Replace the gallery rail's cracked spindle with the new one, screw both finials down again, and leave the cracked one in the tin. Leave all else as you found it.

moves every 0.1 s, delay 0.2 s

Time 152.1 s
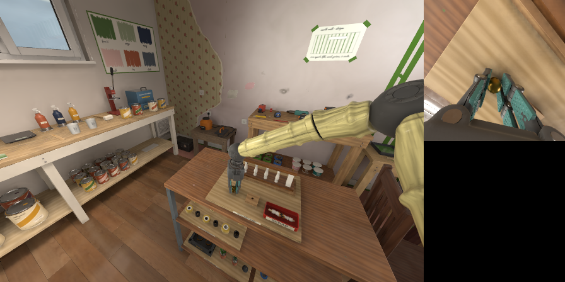C528 R529648389500600500600500495023e599520318

R512475500e514491488
R524469501500501500500e520488483
R536467502500502500500e527487478
R546467503500503500500e531489475
R552469504e532492474
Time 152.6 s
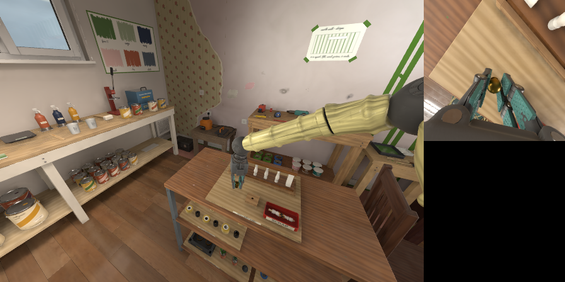C528 R536636389500600500600500494023e607515311

R554471504499502500500e532494474
R555472504499503500500e530495474
R555472504500503499500e528496474
R555473504500502499500e526498475
R555474504500502500500e524499477
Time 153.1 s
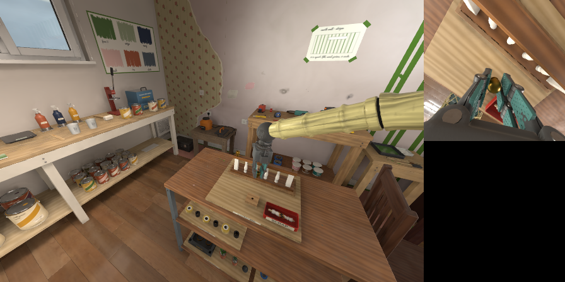C528 R565620391499600500599501489023e625512296

R556474505500502500500e522500478
R554477504500502499500e519501480
R548482503e516503484
R537489503e512503490
R526497503e508504495
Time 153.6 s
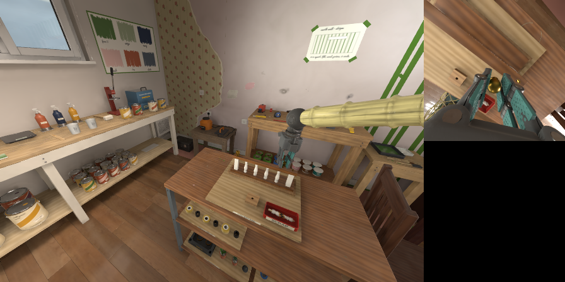C528 R595606393499600500599501486023e636512284

R514503502
R505506500
R500505500
R499504500
R499502500
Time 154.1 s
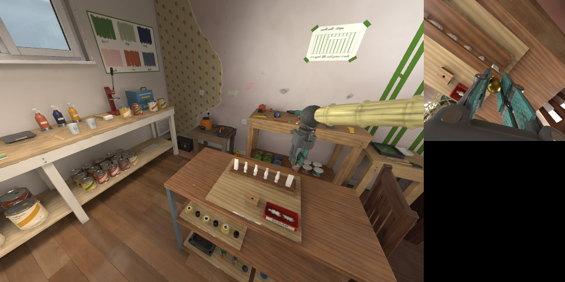C528 R605606394500600500599500486023e639514283

hold
hold
hold
hold
hold
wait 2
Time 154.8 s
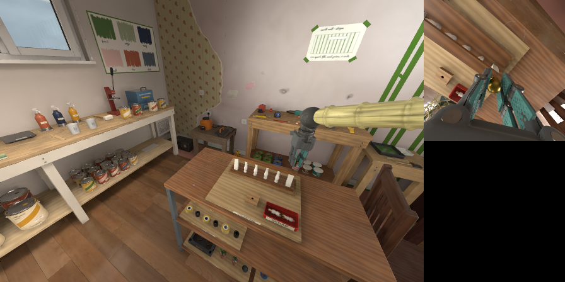C528 R605607394500600500599500486023e639514283

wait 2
R499501499
R499503498
R500504498
R500504497
R499505498
R499505499
R499505500
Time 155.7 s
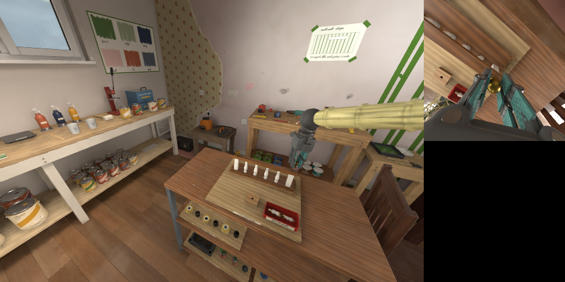C528 R605609393500600500599500486023e639515283

R499505500
R500505500
R500505500
R500505500
R500505500
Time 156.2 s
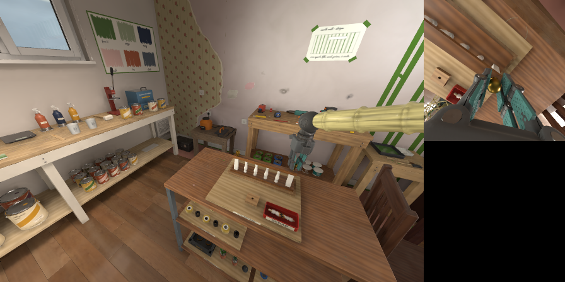C528 R605613393500600500599500486023e639516284

R500504500
R499503500
hold
hold
R500501500500520500500e497497500
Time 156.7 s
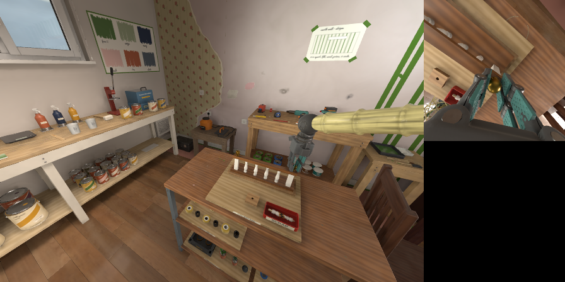C528 R605615393500600500599500486023e639516285

R500501500500539500500
R500501500500546500500e486485502
R500501500499547500500
R500501500499547500500e483483503
R500501500499547500500
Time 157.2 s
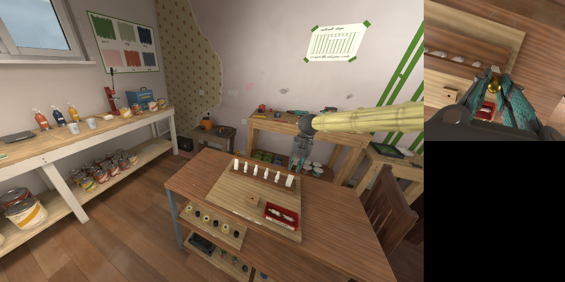C528 R605615393500600500577500437023e634510285

R500501500500547500500
R500502500499547500500e477483504
R500502500499547500500
R499502500499546500500e475484505
R499502499499546499500
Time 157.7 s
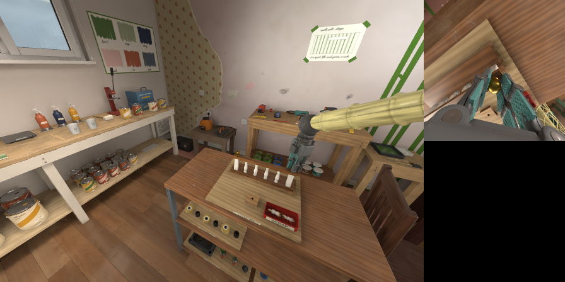C528 R605615393499600500500500400023e623501287

R499502499499544499500e474486506
R500502500499528500500
hold
hold
R499502500500499500512
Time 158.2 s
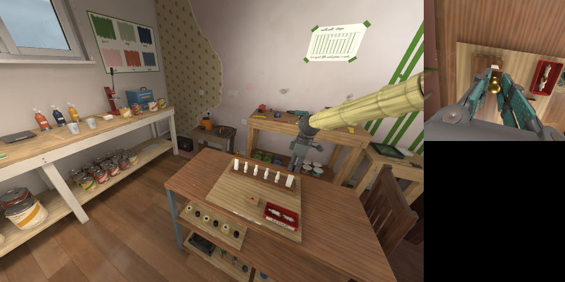C528 R605614393500600501437500422023e613495289

R499502500500495500500
R499501500500477500500
R499499500500459500500e523513496
R500499500500451500500
R500500500501450500500e528519495
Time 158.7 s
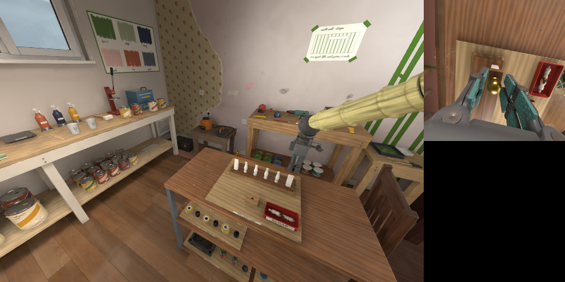C528 R605615393500600500457500410035e618498288

R499499501501450500500
R500499500501449500500e526520496
R500499500501449500500e525521496
R500501500500449500500
R500500500500449499500e519520498
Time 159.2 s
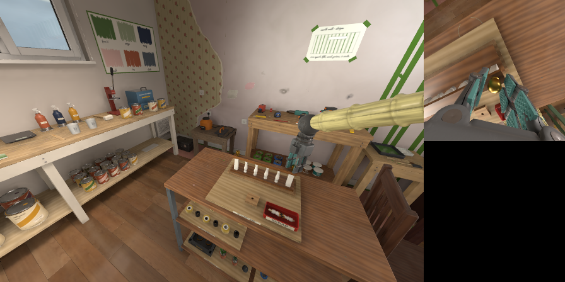C528 R605615393500600500548500412035e632508285

R499499500501449500500
R500499500501449500500e518519497
R500500500500450500500
R500500500500450500500e514518499
R499500500501449500500
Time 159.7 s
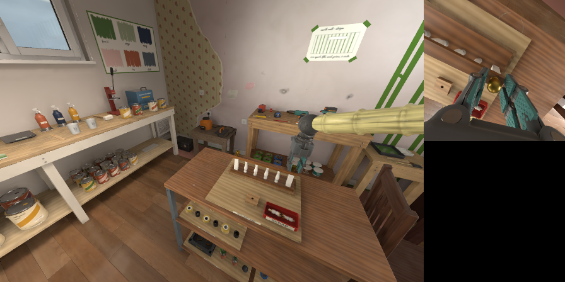C528 R605615393500600500599500488035e641518284

R500500500501449500500e512517499
R500500500501450500500
R499500500500449500500e510516499
R499499500500449499500
R500500500501449499500e509515500
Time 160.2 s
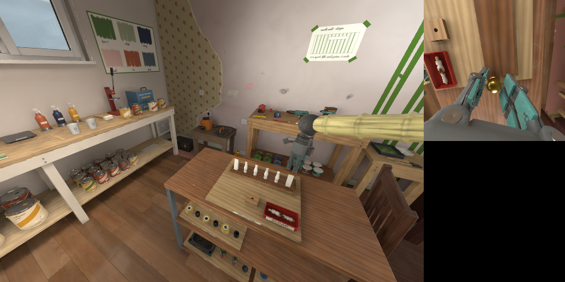C528 R605615393500600500568500574035e647527283

R500500500501450500500
R500500500500449500500e508515499
R499500500500449500500
R499500500500449500500e506513500
R500499500501453500482
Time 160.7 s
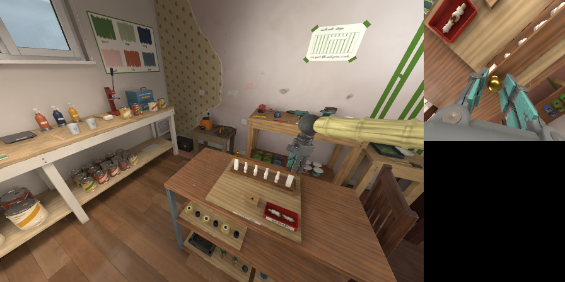C528 R605615393500600500479500598035e651534284

R500500500501469500500
R500500499500491500500
R499500499499518500500e499498500
R499500499499540500500
R499500499499550500500e495489500
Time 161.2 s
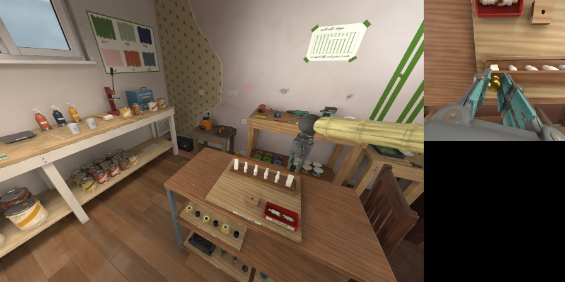C528 R605615393500600500433500575023e653537283

R499500499499553500500
R499500500499552500500e493487501
R499500500499551500500
R499500500499551500500e492487501
R499500501499552500500
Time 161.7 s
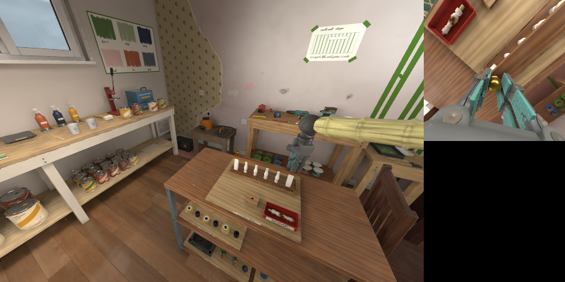C528 R605615393500600500519500598023e649530283

R499500501499551500500e490486502
R499501501499551500500
R499501501499551500500e489485502
R499501502500551500500
R499501502500551500500e487484502
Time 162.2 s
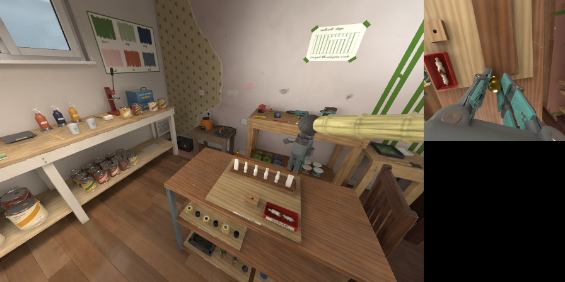C528 R605615392500600500591500541023e644522284

R499501502500552500500
R500501502499551501500e485483502
R500501501499551501500e484484503
R500501501500552500500
R500501501500551499500e480481503
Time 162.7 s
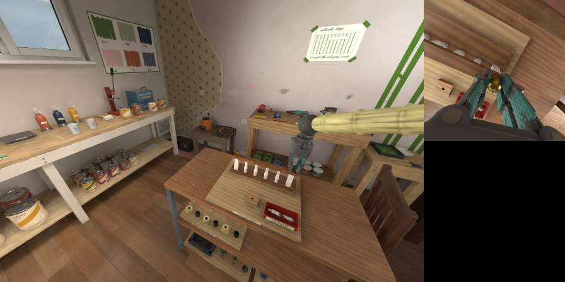C528 R605615393499600500586500449023e636513285

R500501501499551500500
R500502501499551500500e477482505
R500502501499551500500
R500502500499551499500e473481506
R499502500499551499500
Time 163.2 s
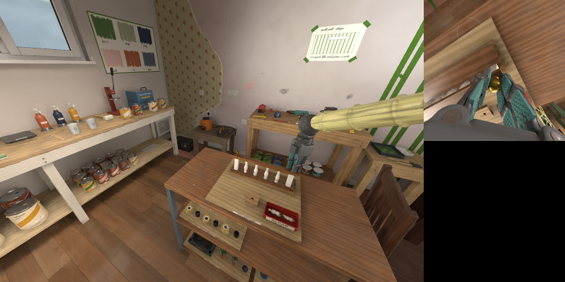C528 R605615393499600500507500400023e624502287

R499502500499548500500e471484507
R499502500499530500500
R499502500500511499500
hold
hold
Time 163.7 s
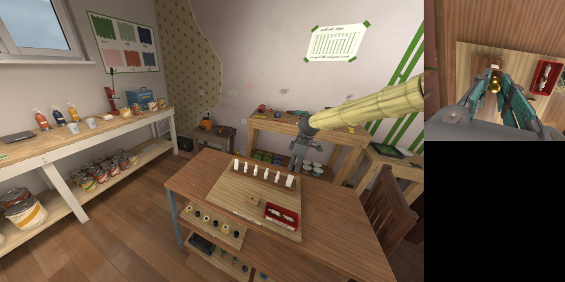C528 R605615393500600500438500422022e614495289

R500500500500500500500
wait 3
R499500500500499500512
R499501500500495500500
R499501500500477500500
R499500500500459500500e525515495
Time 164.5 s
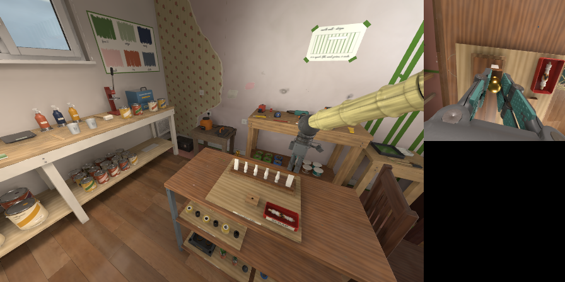C528 R605615393500600501438500422030e614496289

R501500500500451500500
R501500500500449500500e529519495
R499499500501449500500
R499500500501450500500e525520495
R500500500500450500500
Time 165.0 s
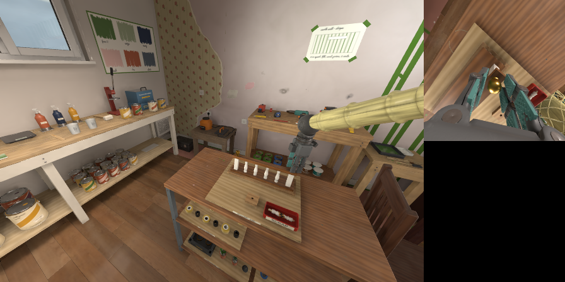C528 R605615393500600500512500401035e627504286

R501501500500449500500e522521497
R500499500501449500500
R500500500501449500500e519519497
R500500500500450500500
R500501500500450500500e515519499
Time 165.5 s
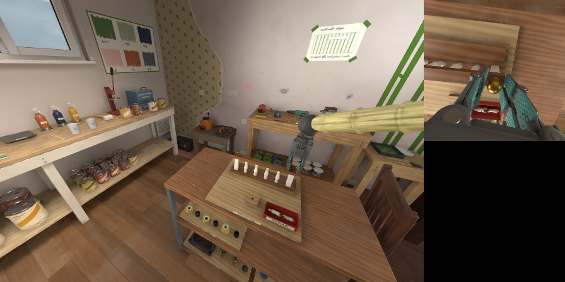C528 R605615393500600500588500452035e638515284

R499500500501449500500
R499499500501449500500e513518498
R500499500500449500500
R500500500500450500500e511517500
R500500500501449500500
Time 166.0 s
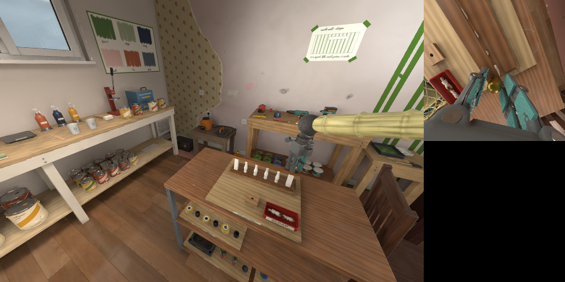C528 R605615393500600500590500544035e645524284

R500500500501449500500e509515499
R499500500501449499500
R499500500501450499500e508514500
R500500500500450500500
R500501500500449500500e507514500
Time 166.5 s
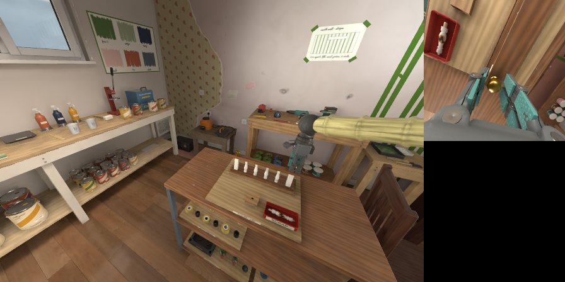C528 R605615393500600500517500599035e650532283

R500500500500449500500
R500500499500453500482e506512499
R499499500501469500500
R499500500500491500500
R500500500500518500500
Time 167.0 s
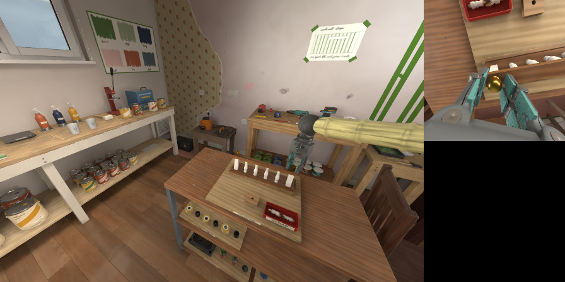C528 R605615393500600500434500575024e653538283

R500500500500540500500e496491500
R500500500500550500500
R500500500500552500500e494488500
R500500500499552500500
R500500500499551500500e493488501
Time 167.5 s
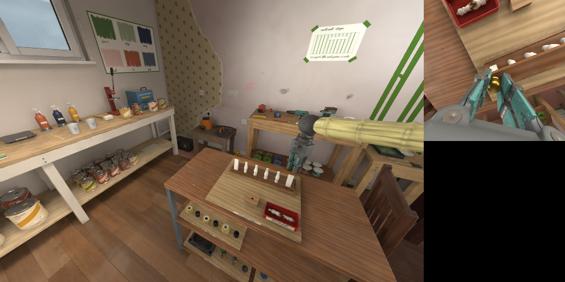C528 R605615393500600500481500598022e651533283

R500500500499551500500
R500500500499552500500e491486501
R500500500499551500500
R499500501499551500500e490486502
R499500501499551500500
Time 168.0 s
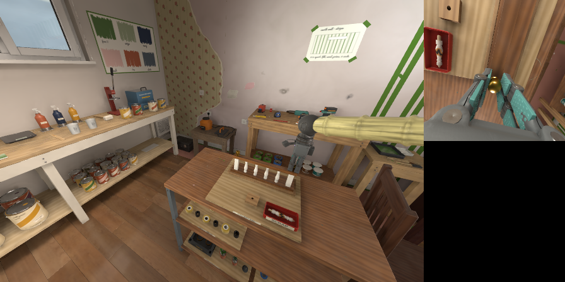C528 R605615393500600500570500572022e647525283

R499500501499551501500e489484501
R500500501500551501500
R500500501500552500500e487483501
R500500501499551500500
R499500501499551500500e483482503
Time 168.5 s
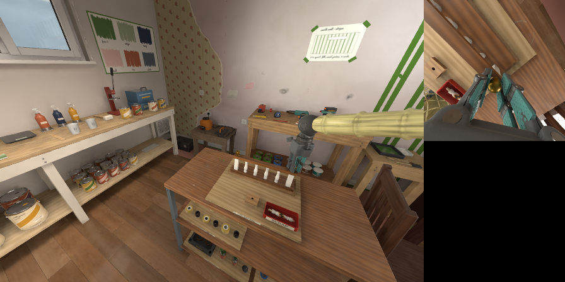C528 R605615393500600500599500485022e640517284

R499500501499551500500
R499500500500551500500e480481503
R499500500499551500500
R499500500499551500500e477481505
R499500500499551500500
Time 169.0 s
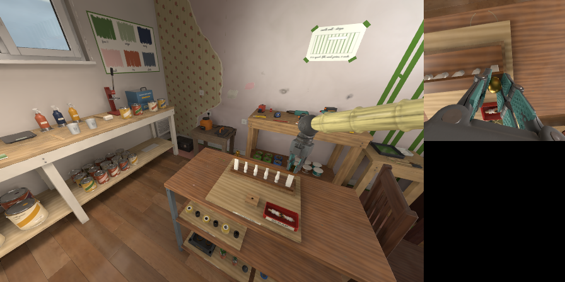C528 R605615393499600500544501410022e630507286

R499501500499551500500e474482506
R499501500499551499500
R499501500499548500500e472485507
R499501500499530500500
hold
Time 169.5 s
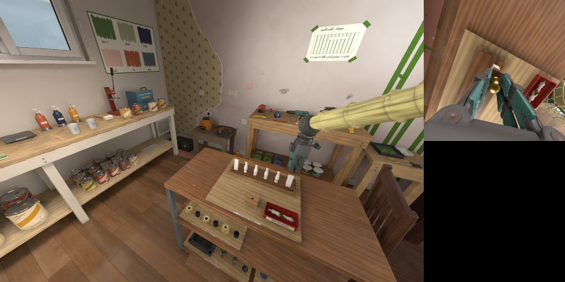C528 R605615393500600501452501412022e616497288

R499501500499501500500
hold
R499500500499499500513
hold
R499500500500495500500
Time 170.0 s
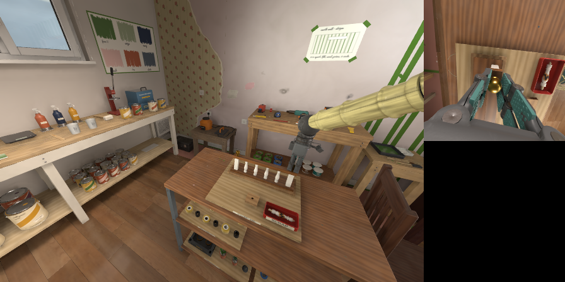C528 R605615393500600501437501422022e614496289

R499500500500478500500e515508497
R500500500500459500500
R501500500500451500500e530519494
R501500500501449500500
R500499500501449500500
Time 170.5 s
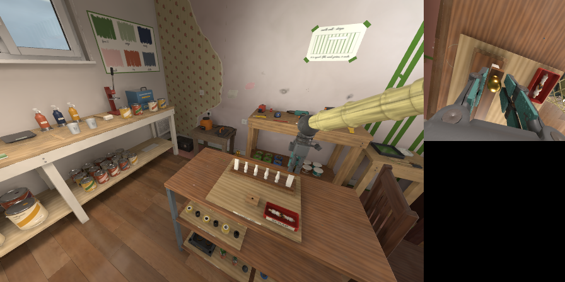C528 R605615393500600500474500403035e623501287

R499499500500449500500e524520496
R499500500500450500500
R501501500500450500500e521520497
R500500500501450500500
R499500500501449500500e518519497
